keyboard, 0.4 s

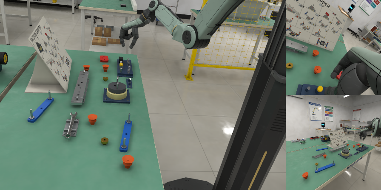R -37 452 1388, -6 100 2, -95 -6 31, 14, tips 19 33 149, 20 78 150, 8 53 90, -13 48 80. Base. Camera 1432, 6 48 87, 99 -11 0

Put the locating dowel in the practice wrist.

> a10 f59 s9 e5 x1
